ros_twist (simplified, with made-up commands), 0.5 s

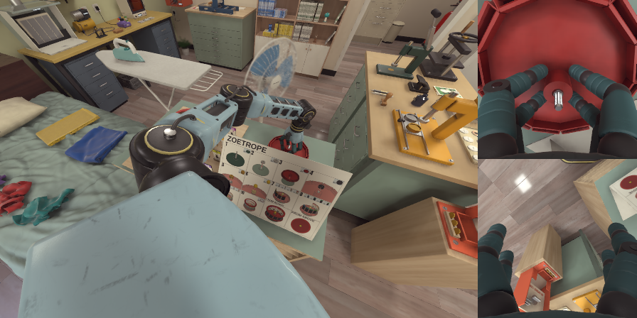R 418 -216 404, 0 0 -100, 0 100 0, 112, tips 19 -66 131, 19 66 131, -19 66 131, -19 -66 131. L 558 363 66, -2 0 -100, -3 -100 0, 23, tips 19 20 131, 19 -18 131, -19 -19 131, -19 19 131. Base. Head 59 54. Camera 92 63 670, 30 50 -81, 85 -52 0

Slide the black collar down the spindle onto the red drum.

right_twist: {linear: {x: 0.000, y: 0.000, z: 0.000}, angular: {x: 0.00, y: 0.00, z: 0.00}}
right_gripper: {position: 0.112}
right_thumb: {thumb_x: 0.000, thumb_y: 0.000, thumb_z: 0.000}
right_index: {index_x: 0.000, index_y: 0.000, index_z: 0.000}
right_middle: {middle_x: 0.000, middle_y: 0.000, middle_z: 0.000}
right_ring: {ring_x: 0.000, ring_y: 0.000, ring_z: 0.000}
left_twist: {linear: {x: 0.000, y: 0.000, z: 0.023}, angular: {x: 0.00, y: 0.00, z: 0.00}}
left_gripper: {position: 0.028}
left_thumb: {thumb_x: 0.001, thumb_y: -0.004, thumb_z: 0.000}
left_index: {index_x: 0.000, index_y: 0.006, index_z: 0.000}
left_middle: {middle_x: 0.000, middle_y: 0.004, middle_z: -0.001}
left_ring: {ring_x: 0.000, ring_y: -0.003, ring_z: 0.000}
cmd_vel: {linear: {x: 0.000, y: 0.000}, angular: {z: 0.000}}
head: {pan: 0.00, tilt: 0.00}
